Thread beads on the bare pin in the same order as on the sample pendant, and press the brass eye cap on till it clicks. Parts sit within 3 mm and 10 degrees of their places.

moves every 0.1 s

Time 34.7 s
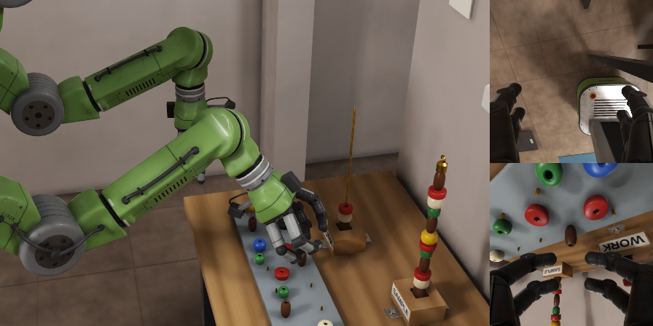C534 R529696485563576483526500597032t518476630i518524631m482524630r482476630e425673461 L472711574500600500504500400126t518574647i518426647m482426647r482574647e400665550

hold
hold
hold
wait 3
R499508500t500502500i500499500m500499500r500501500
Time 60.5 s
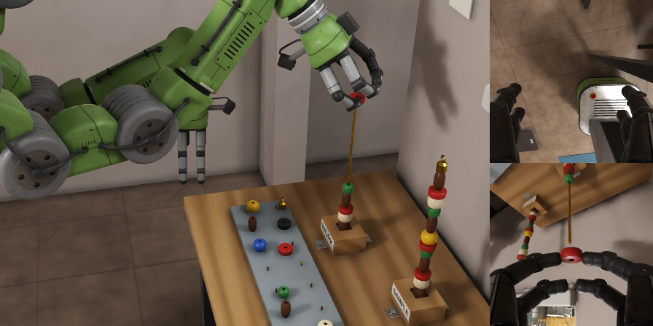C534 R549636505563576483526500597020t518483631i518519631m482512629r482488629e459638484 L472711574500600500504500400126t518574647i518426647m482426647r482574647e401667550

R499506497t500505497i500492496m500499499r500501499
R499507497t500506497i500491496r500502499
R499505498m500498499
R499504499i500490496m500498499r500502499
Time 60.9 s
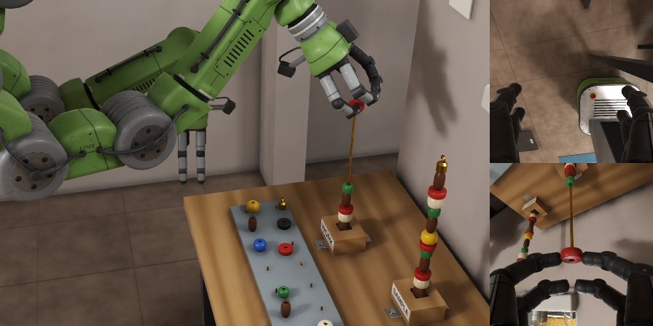C534 R549639504563575483526500597020t518483631i518519631m482511628r482490628e458640483 L472711574500600500504500400126t518574647i518426647m482426647r482574647e401667550

R499504499
hold
hold
hold
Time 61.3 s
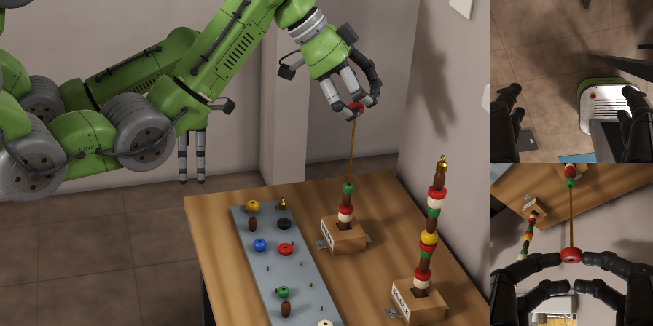C534 R550640504563575483526500596020t518483631i518519631m482510627r482490627e458641483 L472711574500600500504500400126t518574647i518426647m482426647r482574647e401667550

R498506500
R498514500
R499524499
R499531499
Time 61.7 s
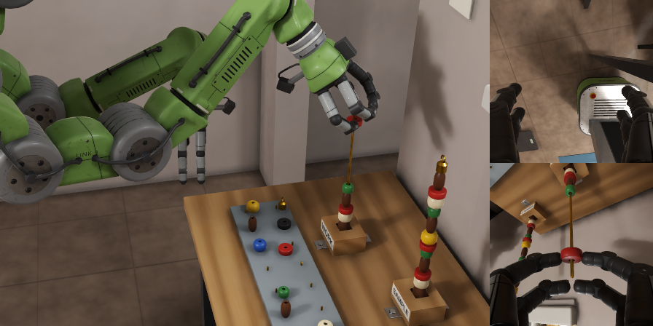C534 R549648504563576483526500596020t518483631i518519631m482510627r482491627e457644482 L472711574500600500504500400126t518574647i518426647m482426647r482574647e401667550

R499536499
R499536499
R498537499
R498536499
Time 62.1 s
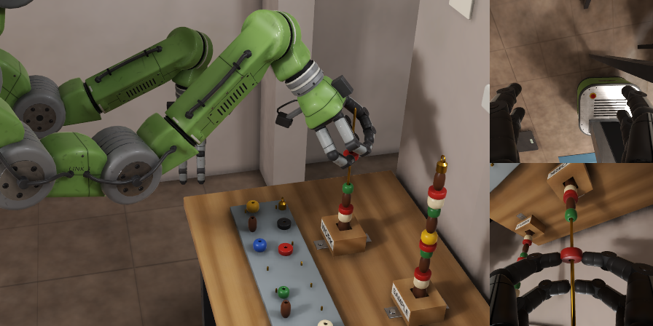C534 R549665504563576483526500596020t518483631i518519631m482510627r482491627e453653480 L472711574500600500504500400126t518574647i518426647m482426647r482574647e401667550

R498533500
R499527500
R499518499
R499510499
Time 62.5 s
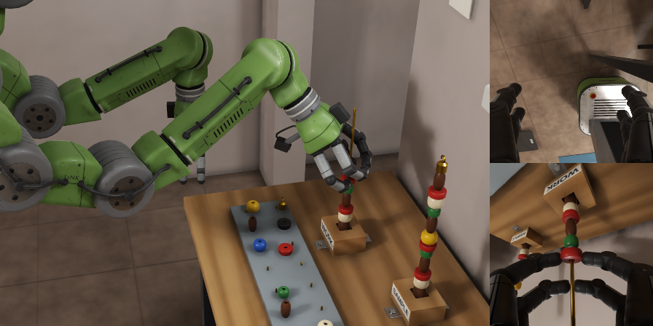C534 R549675504563576483526500596020t518483631i518519631m482510627r482491627e450659478 L472711574500600500504500400126t518574647i518426647m482426647r482574647e401667550

R499504499
hold
hold
Rt500504498i500493497
Rt500502499i500497499
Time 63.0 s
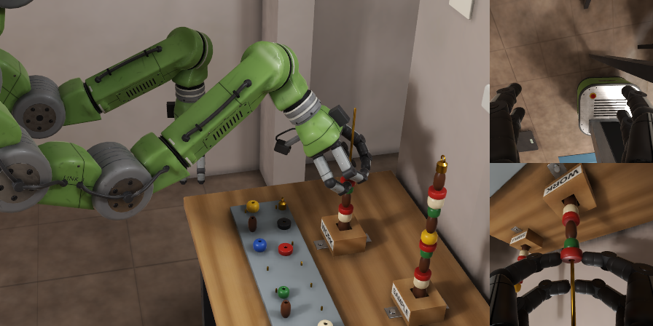C534 R549676504563575483526500597020t518483631i518519631m482510627r482491627e449659477 L472711574500600500504500400126t518574647i518426647m482426647r482574647e401667550

Rt500499500i500501500m500501500r500499500
Rt500499500i500501500m500502500r500498500
Rt500498500i500502500m500503500r500497500
Rt500498500i500502500m500503500r500497500
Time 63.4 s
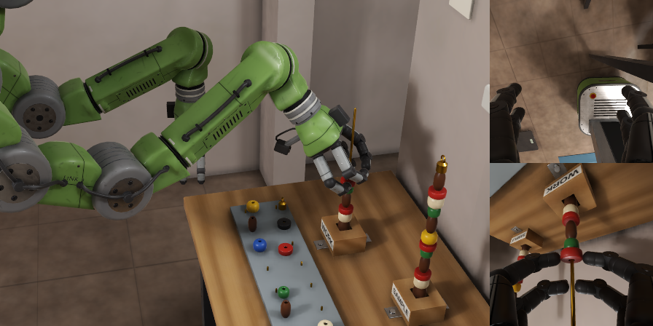C534 R549676504563576483526500597025t518480631i518521631m482512627r482488627e449659477 L472711574500600500504500400126t518574647i518426647m482426647r482574647e401667550

Rt500495500i500505500m500508501r500492501
Rm500509502r500490502
Ri500502500m500509503r500491503
Ri500499499r500494502
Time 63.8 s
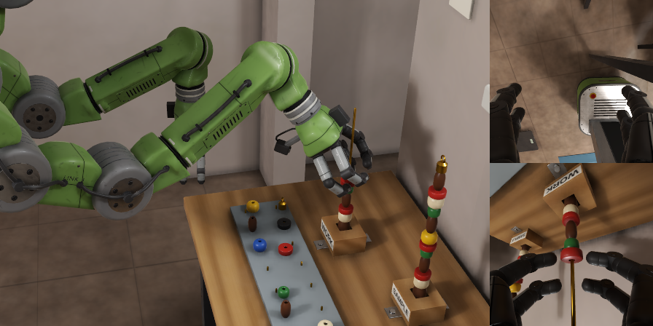C534 R549676504563576483526500597033t518476631i518525631m482521630r482479630e449659477 L472711574500600500504500400126t518574647i518426647m482426647r482574647e401667550

hold
hold
Rm500501500
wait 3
R491499502
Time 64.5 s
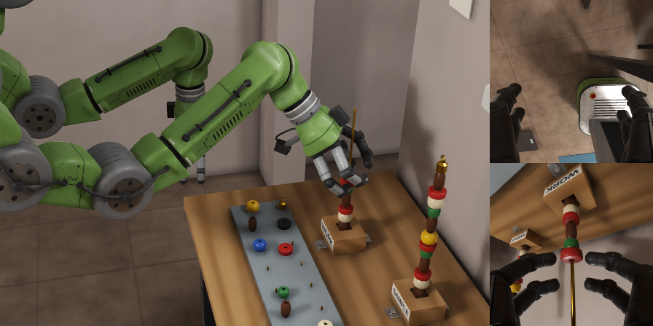C534 R549676504563575483526500596032t518475631i518524630m482524630r482477630e449659477 L472711574500600500504500400126t518574647i518426647m482426647r482574647e401667550

R482499504
R470500508
R460503512500499500500
R457510516500497500500
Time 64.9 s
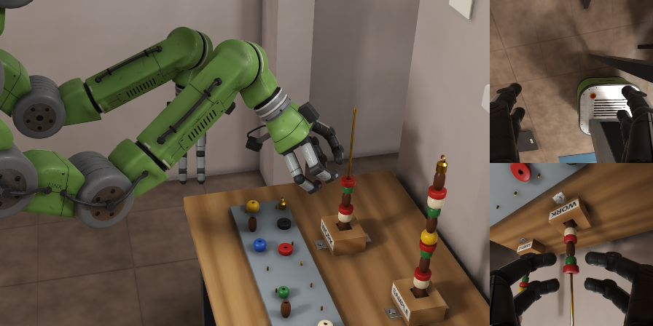C534 R535677509564575484525500597032t518476631i518524630m482524630r482477630e441663477 L472711574500600500504500400126t518574647i518426647m482426647r482574647e401667550

R458518520500496500500
R461525522499494501500
R464528523499493501500
R466528523500493500500
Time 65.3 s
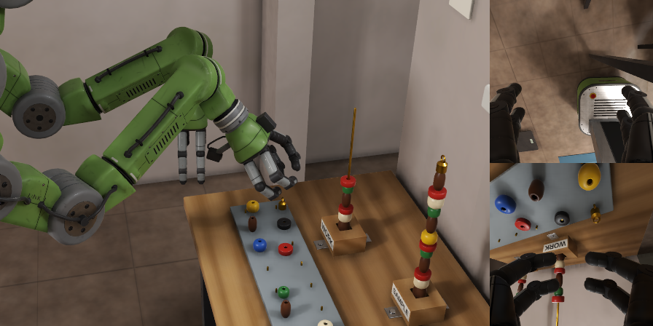C534 R518688519565575489516501599032t518476631i518524630m482524630r482477630e429669474 L472711574500600500504500400126t518574647i518426647m482426647r482574647e401667550

R469526521501494500500
R476519515501495500500
R483513509500496500500
R492506505
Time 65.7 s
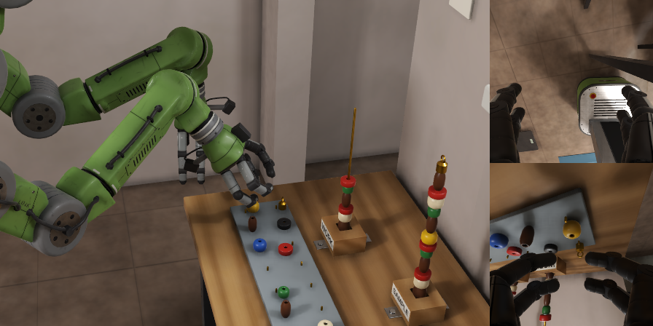C534 R509696525566575494509500600032t518476631i518524630m482524630r482477630e423673471 L472711574500600500504500400126t518574647i518426647m482426647r482574647e401667550

R497502501
hold
hold
R499505499
R499510500
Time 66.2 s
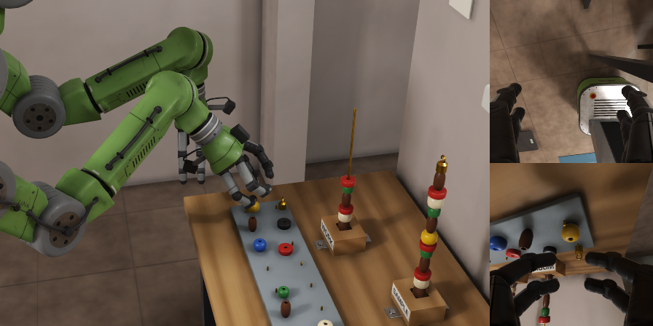C534 R509697525566575494509500600032t518476631i518524630m482524630r482477630e422673471 L472711574500600500504500400126t518574647i518426647m482426647r482574647e401667550

R499515500
R499517500
R499515499
R499509499
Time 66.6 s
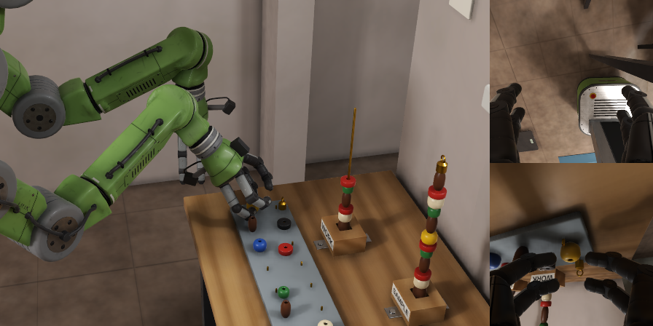C534 R509704526566575494509500600032t518476631i518524630m482524630r482477630e421675470 L472711574500600500504500400126t518574647i518426647m482426647r482574647e401667550

R499505499
hold
hold
hold
Rt500506499i500495500m500495500r500505500
